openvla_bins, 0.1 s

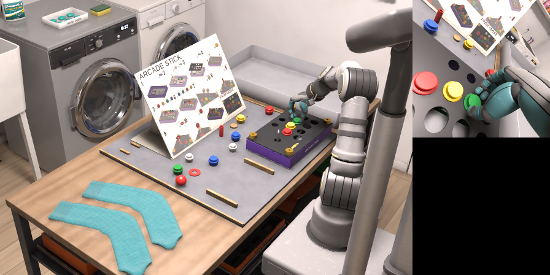R 312 -69 1809, -1 83 55, -63 -44 64, 24, tips 12 21 105, 18 58 105, 3 57 105. Base. Camera 1023, 1 -83 -55

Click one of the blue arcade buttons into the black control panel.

128 128 128 128 128 128 100 128 128 128 128 128 128 128 128 128 128 128 128
